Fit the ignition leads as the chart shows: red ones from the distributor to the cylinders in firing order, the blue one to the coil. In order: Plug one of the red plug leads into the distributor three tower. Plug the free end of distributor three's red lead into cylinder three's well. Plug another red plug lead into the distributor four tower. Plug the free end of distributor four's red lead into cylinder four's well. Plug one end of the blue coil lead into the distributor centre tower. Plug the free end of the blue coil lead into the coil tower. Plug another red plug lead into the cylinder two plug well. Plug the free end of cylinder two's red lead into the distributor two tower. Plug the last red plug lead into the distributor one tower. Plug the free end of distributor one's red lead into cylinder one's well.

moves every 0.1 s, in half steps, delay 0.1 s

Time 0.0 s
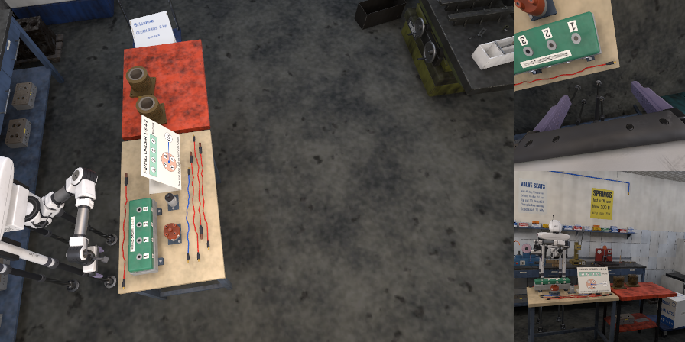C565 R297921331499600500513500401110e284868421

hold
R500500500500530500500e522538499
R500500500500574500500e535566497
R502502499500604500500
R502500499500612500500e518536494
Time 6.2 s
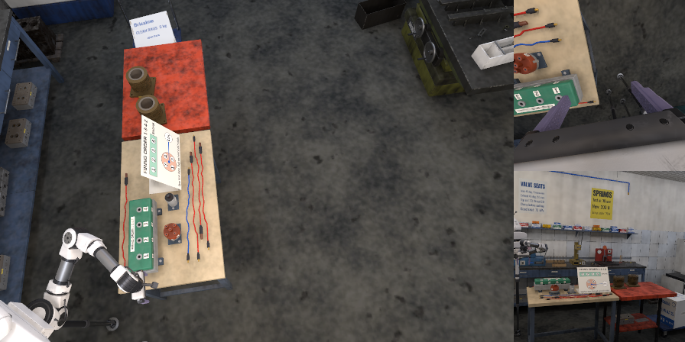C565 R356920302499600499520499402110e283881353

B495458529
B495459528
B495460528
B495461527
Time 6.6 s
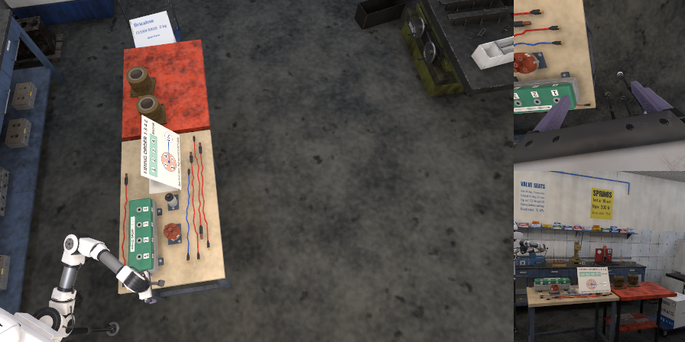C565 R363921302500600499528499404110e285881347

B495463526
B495464525
B495466525
B495467524
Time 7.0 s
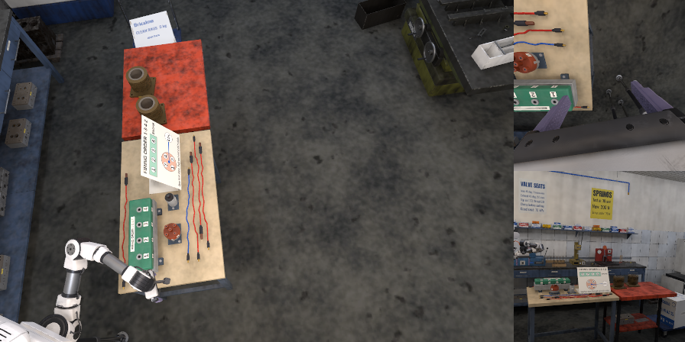C565 R368921303500600499535499406110e288881341

B496468523
B496469521
B496471520
B496473519
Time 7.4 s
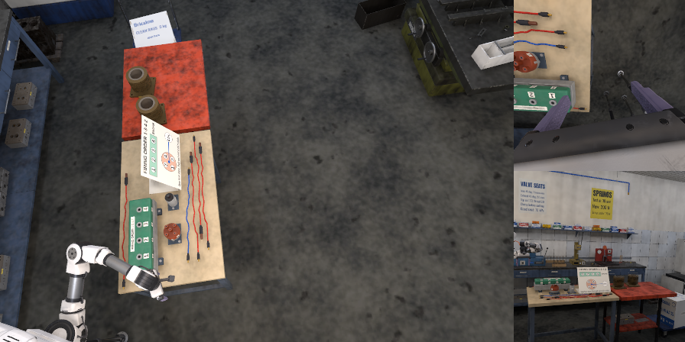C565 R373921304500600499542499409110e290881337

B497475518
B497476517
B497478516
B497480514
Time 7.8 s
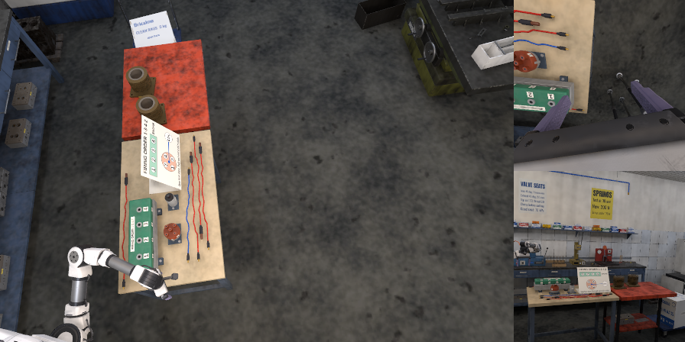C565 R377921305500600499546499411110e293881333

B497481513
B497483512
B498485511
B498487509
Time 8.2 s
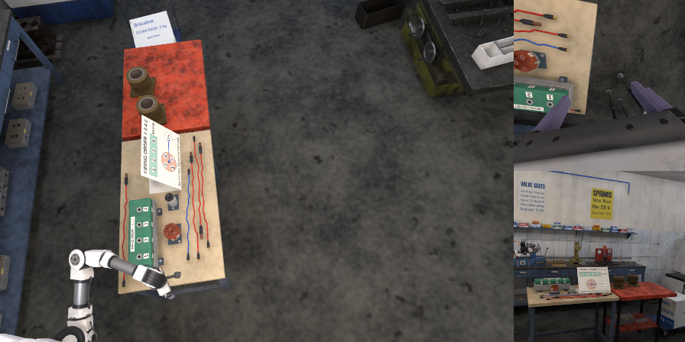C565 R380921306500600499550499413110e294881331

B498489508
B499491507
B499492505
B499494504
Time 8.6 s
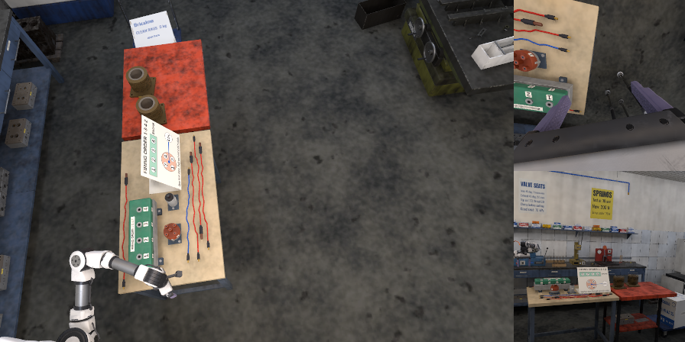C565 R381920306500600499552499414110e296881329

B499496502
hold
hold
hold
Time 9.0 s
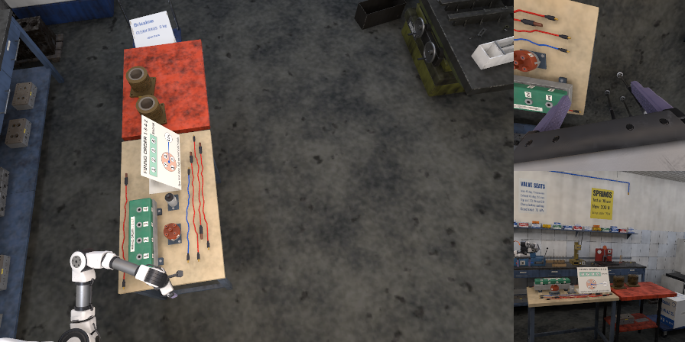C565 R382921306500600499552499415110e296881328

hold
R503498498496498501500
R508496494489496498500e500500500
R515494489478494497500e500502500
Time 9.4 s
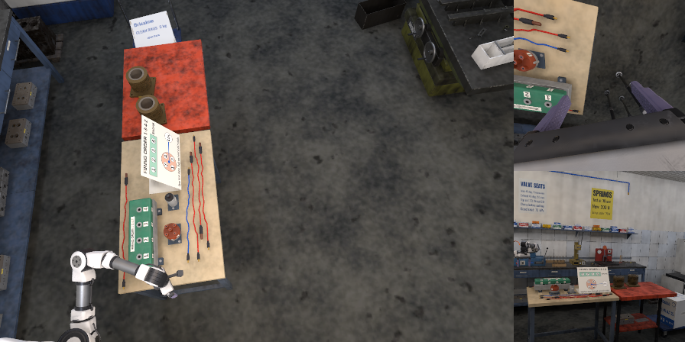C565 R382920306500600496553497415110e297881329

R521488487469490495500e501504502
R530478483460488492500e504506502
R538468484450484489500e504504502
R549454489443478487500e504506502
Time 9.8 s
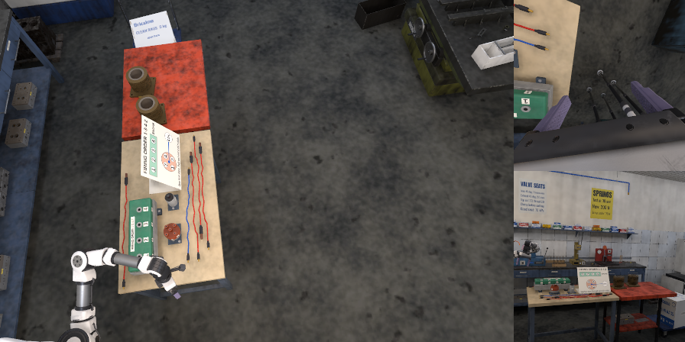C565 R388917303506596472558474423110e297881329

R559436499438474483500e505510504
R567418513435470478500e505510504
R572402531431466474500e504506502
R575386555429462470500e504508502
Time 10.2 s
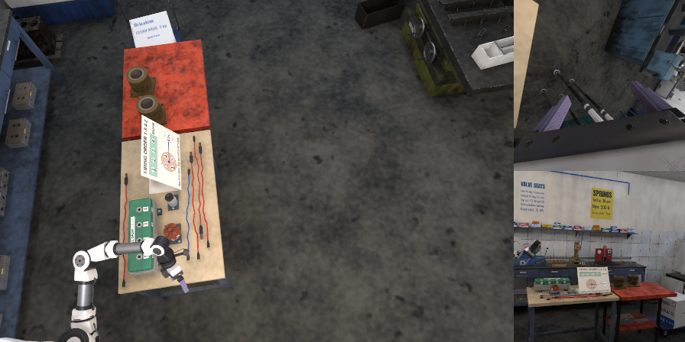C565 R401901304527572436564437456110e298883329

R570376582429458468500e505510504
R560370610431456464500e504514505
R547368632436454463500e502512503
R530372649438454463500e502510503
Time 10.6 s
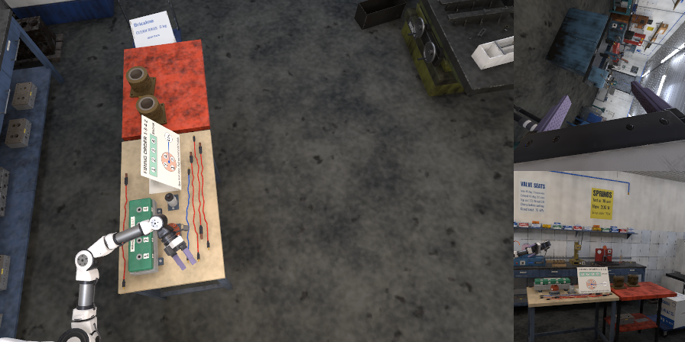C565 R414875324561524425550414513110e299884330

R512382659442454465500e502508503
R495396662448456466500e500510503
R480410656454460467500e500512503
R469426644459464471500e501508504
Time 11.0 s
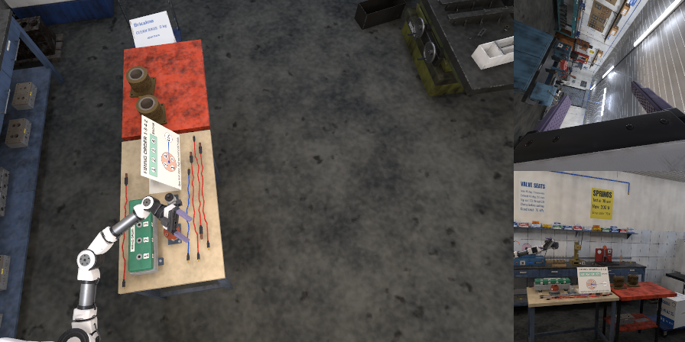C565 R415851357583480447517420557110e301886330

R465440625465470476500e501506502
R466454599474476482500e500504500
R473470572482482486500e498504501
R482482543489490491500e497504500
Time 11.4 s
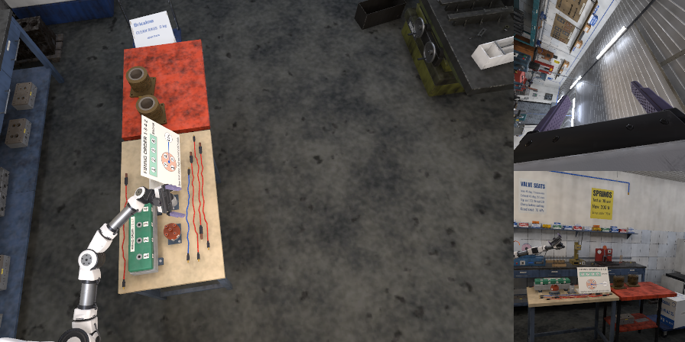C565 R407839381585457471492434575110e301887331

R491492519494494495500e497500502
Re496500501
R500498500500500500500
R500500500
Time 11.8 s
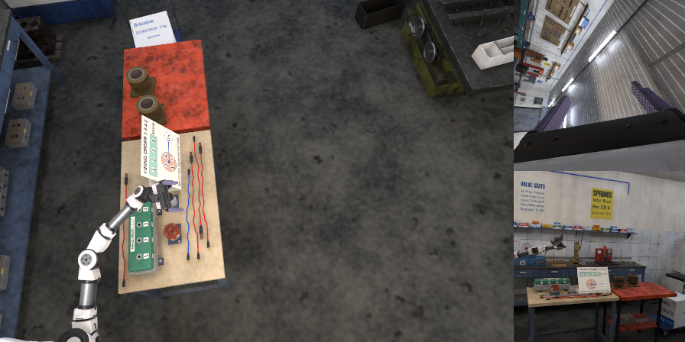C565 R405838385585453476487438577110e301887331

hold
Re501514504
Re503530508
R500500500e507540510
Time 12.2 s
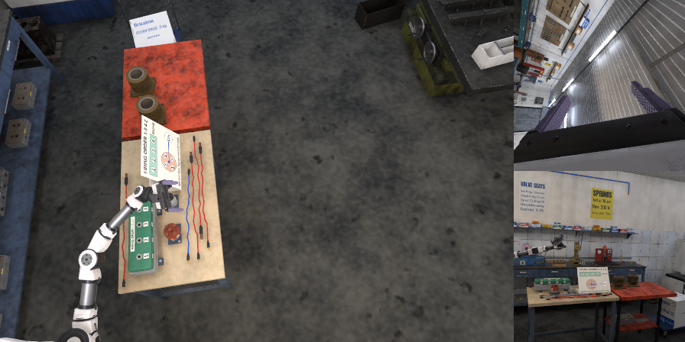C565 R405837385585453476487437577110e301888331

R500498500e511540509
Re512540506
R498498501e516540505
Re521538505
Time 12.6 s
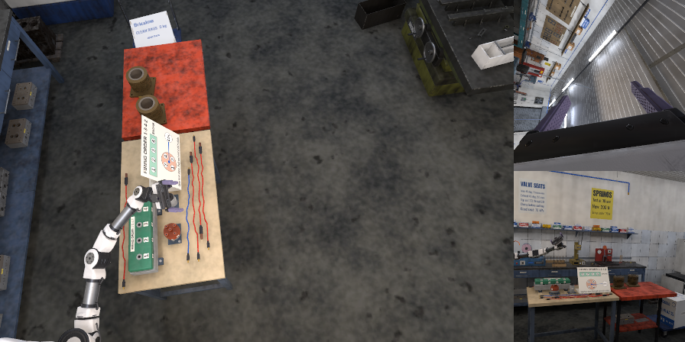C565 R405837385585453476487438577110e303896333

R498500501502498499500e521536505
Re522534503
R500498500e527532500
Re528530497
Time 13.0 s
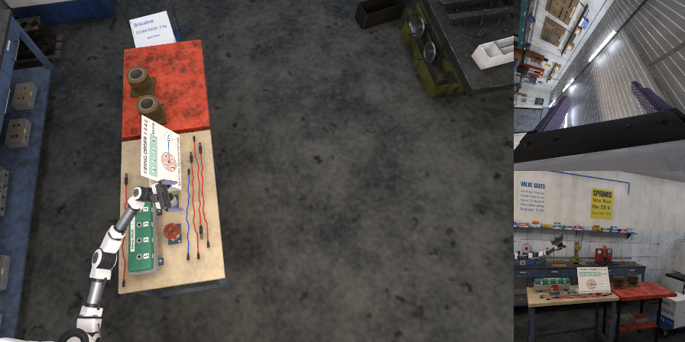C565 R405838385585453476487437577110e307904333

Re532530496
R498500501e532526496
Re534524495
hold
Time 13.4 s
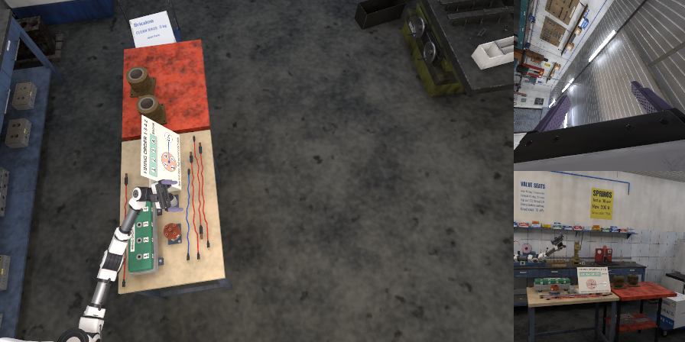C565 R405838385585453476487437577110e314910333

R501500502
Re527512493
Re527516493
Re527518493
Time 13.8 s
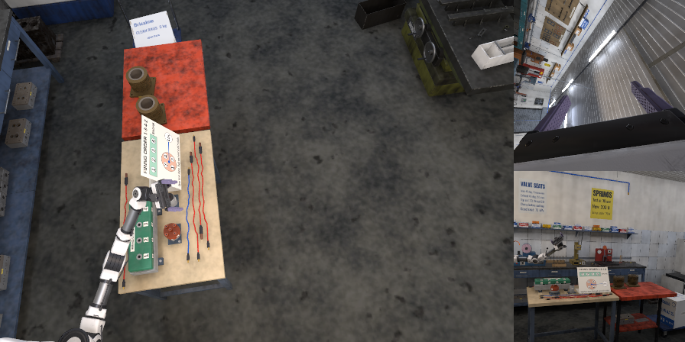C565 R405838385585453476487437577110e316912332

Re527518493
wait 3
R498498501500498500500
R498490507499496498500
R492476516498492497500
R487460527497486492500e510486500
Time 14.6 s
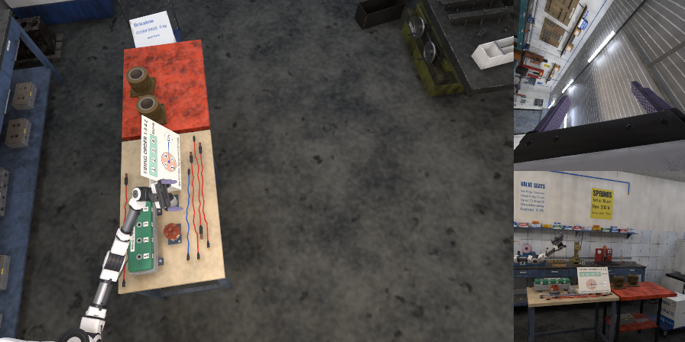C565 R405837386585453477486438577110e316912332

R478444538496480488500e512486496
R471432548494474485500e515484497
R459418559491468481500e514480495
R448412568489464478500e514476495
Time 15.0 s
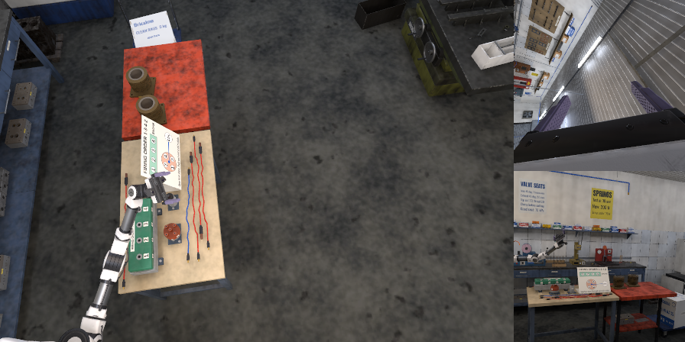C565 R401826393583446490471441576110e318908332

R432410577484462475500e514474495
R417408586480460470500e517468493
R403414591478458467500e520466490
R392426593474456464500e521470487
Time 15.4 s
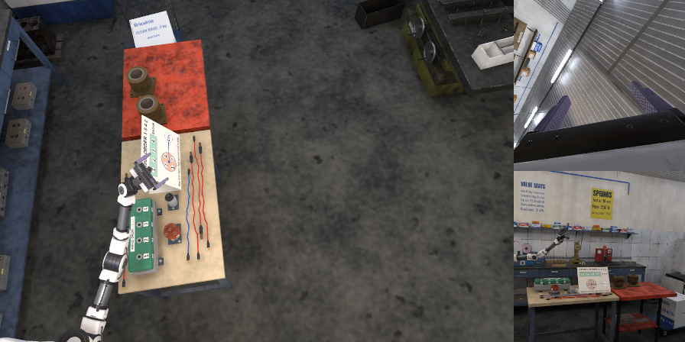C565 R387807409571432517442457569110e322901330

R384442595468456464500e520468490
R378460594466458460500e519466489
R378482591463460460500e519466486
R385506587462462461500e521468485
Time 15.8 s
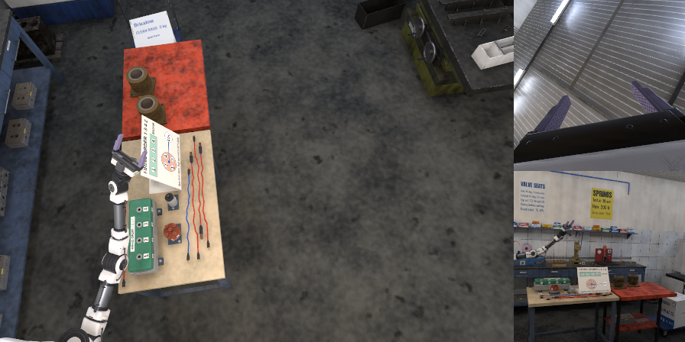C565 R364794428543424550416488554110e325894328

R396526578460464462500e523468483
R412544569458466466500e524470482
R428558558459470468500e523470483
R446566545460472470500e521472482
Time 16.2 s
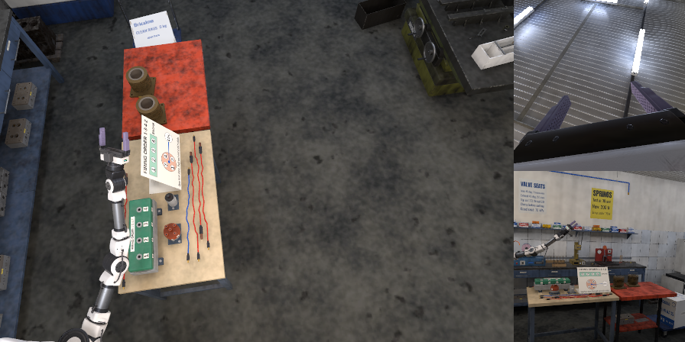C565 R343798444508436576407523530110e330887325

R463570534461476474500e519472481
R480572524463480477500e520474483
R491568514467482479500e515478484
R502562506470486482500e514480485
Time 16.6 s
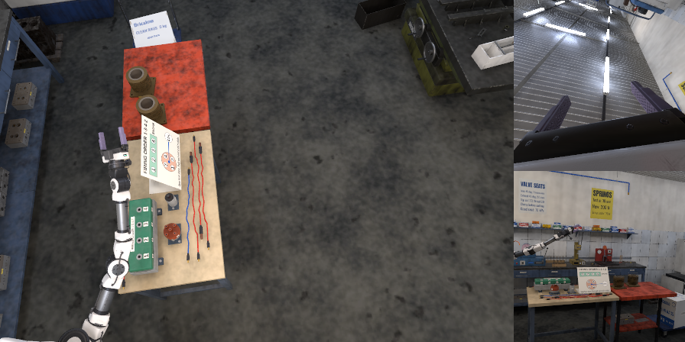C565 R334812452484459590411545505110e334882321

R506554501472488486500e509482486
R512546496477490489500e511484487
R511536495484492492500e510488490
R512528493487494492500e507490492
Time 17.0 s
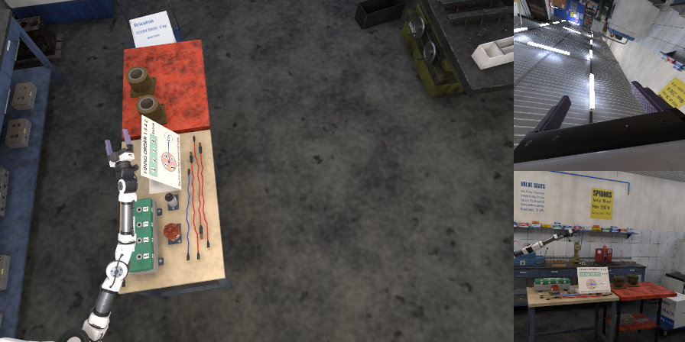C565 R335824452472479594417554487110e336878318

R508520494489496495500e504492495
R505510496e505496496
hold
hold
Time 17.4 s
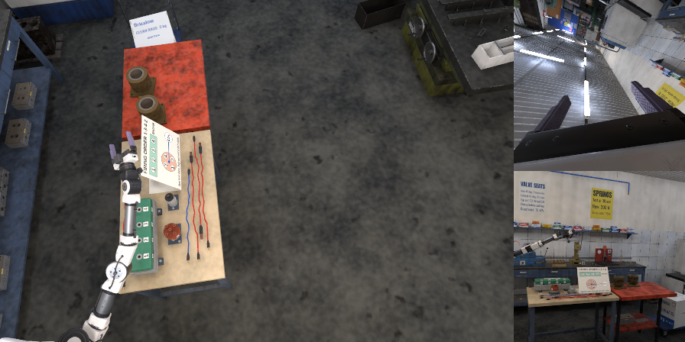C565 R337828451469487594419555481110e338877317

hold
R501532477491492491500
R503566453484484485500
R510588436479480481500
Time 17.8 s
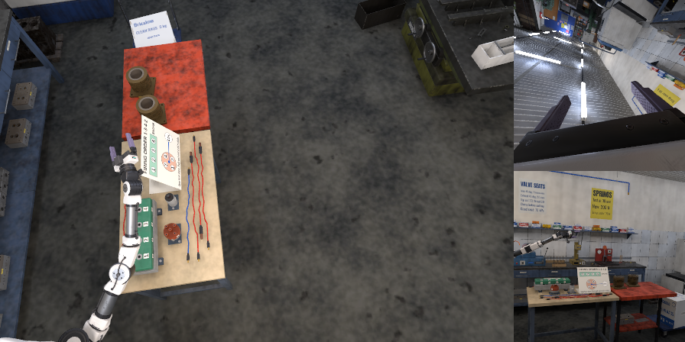C565 R337833448465492593422558476110e342878315

R506594434477478479500
R502596432473478477500
R503596433472478478500
R506596431470478480500
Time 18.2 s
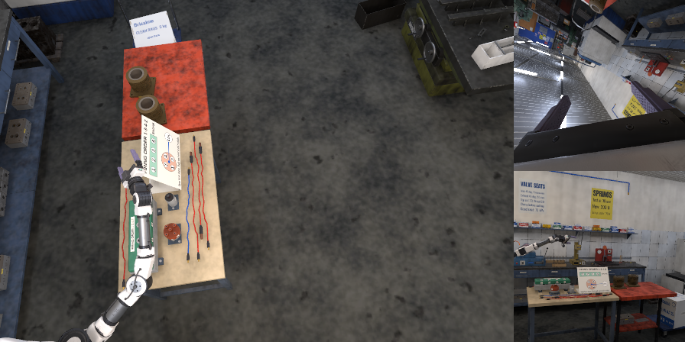C565 R339852435453514587436562455110e360883303

R506596431471480481500
R506594431470480482500
R508592432467482482500
R508592432465482483500e519500471
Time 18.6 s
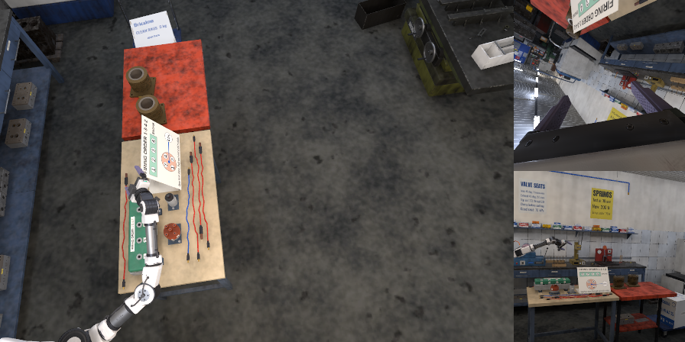C565 R341872421445538575451558435110e368886295

R508592432465482486500e516498474
R508590432466484488500
R508590432463486487500
R508588432463486490500
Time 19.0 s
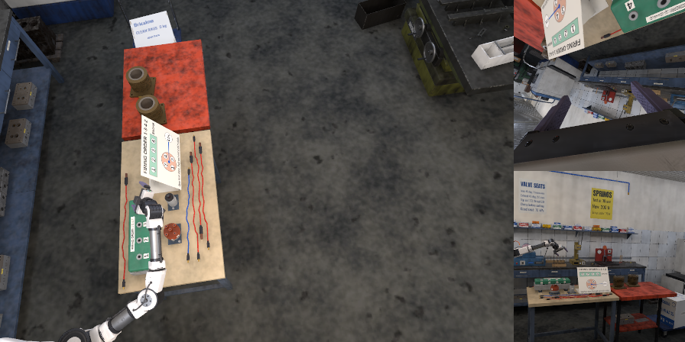C565 R342891407443559557464544418110e373887289

R510586433463486490500e507504490
R510584433464486492500e507504492
R509582434462488493500e505504494
R508576437464490494500e504508499
